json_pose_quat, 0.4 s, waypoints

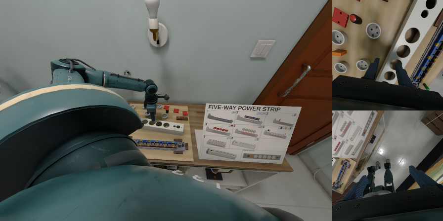R 367 -196 437, 0 0 -100, 0 -100 0, 110. L 346 457 90, 0 -1 -100, -68 -73 1, 44. Base. Head 47 45. Camera 85 60 601, 48 52 -70, 73 -68 0
{"right": {"position": [0.367, -0.196, 0.437], "rotation": [0.000, -1.000, 0.000, 0.000], "gripper": 0.110}, "left": {"position": [0.346, 0.457, 0.090], "rotation": [0.004, 0.931, -0.366, 0.000], "gripper": 0.044}, "base": [0.000, 0.000, 0.000], "head": [0.824, 0.778]}

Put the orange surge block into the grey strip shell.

{"right": {"position": [0.368, -0.196, 0.437]}, "left": {"position": [0.431, 0.584, 0.069], "rotation": [-0.001, 0.940, -0.342, 0.002]}}
